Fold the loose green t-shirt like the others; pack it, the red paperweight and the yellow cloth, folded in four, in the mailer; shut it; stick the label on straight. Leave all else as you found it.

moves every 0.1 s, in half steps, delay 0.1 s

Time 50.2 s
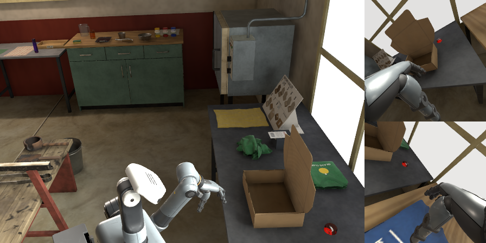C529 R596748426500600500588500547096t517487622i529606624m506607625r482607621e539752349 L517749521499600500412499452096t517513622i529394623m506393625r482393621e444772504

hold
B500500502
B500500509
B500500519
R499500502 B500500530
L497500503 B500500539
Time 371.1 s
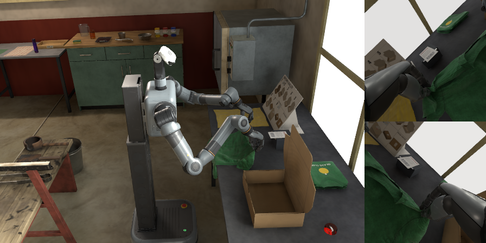C529 R591771660500600500598500518000t515542624i524553625m506555626r487548621e500767614 L591771733500600500402500517000t515460624i524446626m506445624r487452621e502751794

hold
hold
hold
hold
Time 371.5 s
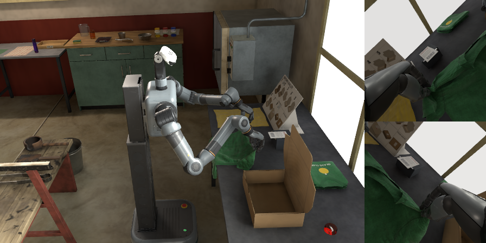C529 R592772660500600500598500518000t515542624i524553625m506555626r487548621e500767614 L591772734500600500402500517000t515460624i524446626m506445624r487452621e502751794

hold
hold
R500500500 L500500500
hold
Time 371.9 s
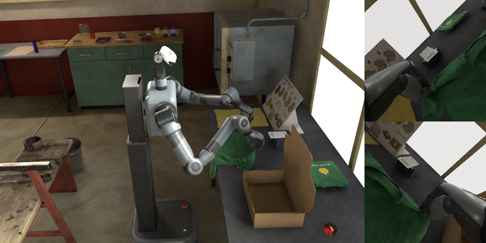C529 R592772660500600500598500518000t515542624i524553625m506555626r487548621e500767614 L591772734500600500402500517000t515460624i524446626m506445624r487452621e502751794

hold
hold
hold
hold
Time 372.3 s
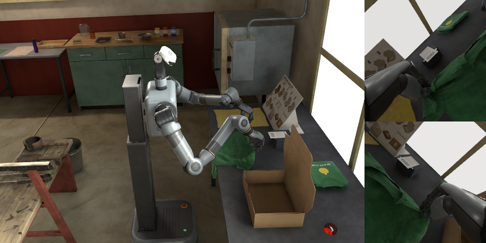C529 R592772660500600500598500518000t515542624i524553625m506555626r487548621e500767614 L591772733500600500402500517000t515460624i524446626m506445624r487452621e502751794

hold
hold
hold
hold
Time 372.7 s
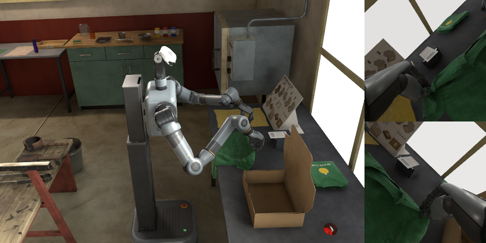C529 R592772660500600500598500518000t515542624i524553625m506555626r487548621e500767614 L591772733500600500402500517000t515460624i524446626m506445624r487452621e502751794

hold
hold
hold
hold
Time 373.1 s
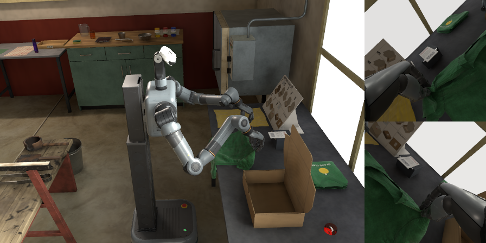C529 R592772660500600500598500518000t515542624i524553625m506555626r487548621e500767614 L591772733500600500402500517000t515460624i524446626m506445624r487452621e502751794

hold
hold
hold
R505506498499500502500 L506506501501500503500
R513512499 L513512501
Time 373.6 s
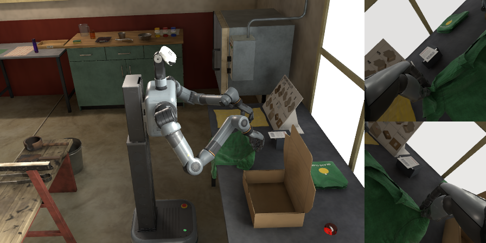C529 R592772660500600500598500518000t515542624i524553625m506555626r487548621e500767614 L591772733500600500402500517000t515460624i524446626m506445624r487452621e502751794

R520520500500500504500 L520518500500500504500
R524526500499500506500 L525524498501500507500
R529526500499500508500 L527526499501500507500
R529526500499500508500 L527526499502500505500
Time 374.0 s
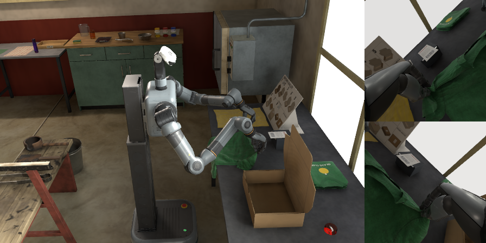C529 R595776660497600500598503518000t515542624i524553625m506555626r487548621e502766615 L595775733496600500402496517000t515460624i524446626m506445624r487452621e505751792

R527526499499500506500 L526526501502500505500
R527526499498500505500 L527528499501500507500
R526528501498500505500 L527528499503498508500
R526530501499500508500 L526528501503498508500
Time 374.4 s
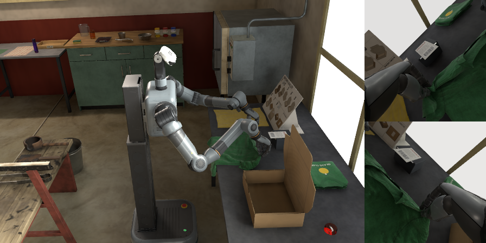C529 R602782660490600498598510518000t515542624i524553625m506555626r487548621e508764618 L601782733490599502402490517000t515460624i524446626m506445624r487452621e511750787

R524530500499500508500 L524528500501500507500
R524528500499500506500 L524528500501500507500
R524528500499500506500 L524530500501500507500
R524528500499500508500 L524528500501500507500
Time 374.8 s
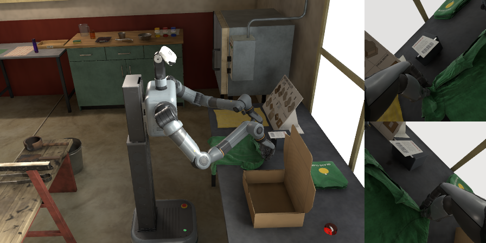C529 R606788661485599497597515518000t515542624i524553625m506555626r487548621e511762620 L606788733485599503403485517000t515460624i524446626m506445624r487452621e514750784

R520524500499500506500 L520524500502500505500
R513518501498502504500 L515516500503500503500
R506508501499502502500 L506508501
hold
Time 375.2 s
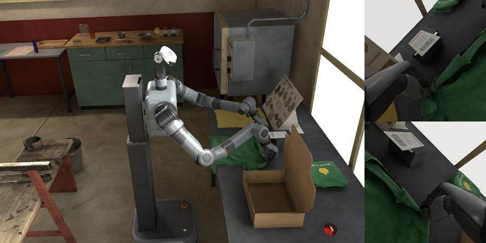C529 R611793661480598496596520517000t515542624i524553625m506555626r487548621e516759623 L610793733480598504403480516000t515460624i524446626m506445624r487452621e518749779

L499498502500500500500
hold
hold
Rt506527487i499484493m500491495r500503500 Lt505473487i498519492m500506497r500497500
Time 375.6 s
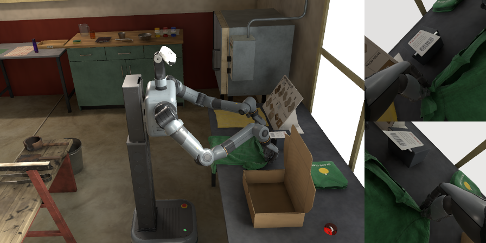C529 R611793661480598496596520517000t515542624i524553625m506555626r487548621e516759623 L610793733480598504403480516000t515460624i524446626m506445624r487452621e518748779

Rt503506496i500502499m500503498r499511501 L500500500t503493496i500502498m500495499r499489501
Rt502484500i501514500m500510498r498520501 Lt502513500i501487500m500488500r498479501
Rt502479500i502518499m500516499r499516500 Lt502519501i502483499m500487500r499484500
Rt502477501i502517499m500514500r499508499 Lt502521501i502482499m500488501r499492499
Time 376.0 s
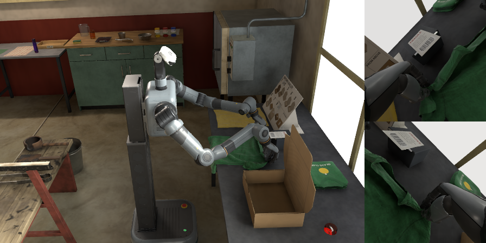C529 R611793661480598496596520517001t515541622i524557625m506559624r486558622e516759623 L610793733480598504403480516003t516461622i524443626m506440624r486441622e518748779

Rt501489500i501508499r499507499 Lt500510500i501491499r499493499
Rt500497500i500502500m500502500 Lt500502500i500498500m500497500
Rt500501500 Li500501500
Lr500499500
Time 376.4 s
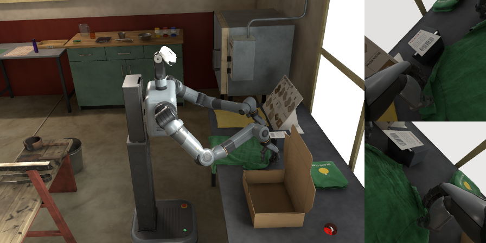C529 R611793660480598496596520517035t517521623i526572624m506572624r485571621e516759623 L610793733480598504403480516035t517479624i526428625m506428625r485429621e518748779

hold
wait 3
R502490501 L502492501
R504480500500498500500 L504482500
R504468500 L504468500
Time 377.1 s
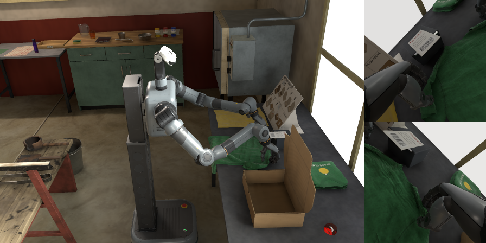C529 R611793661480598496596520517034t517522623i526572624m506572624r485572621e516759623 L610793733480598504403480516034t517478624i526428625m506428625r485428621e518748779

R502462501 L503462499
R495462502501498492500 L495464498497502492500
R483468503504496482500 L483470495495504482500
R472474505504494476500 L472474494494506475500
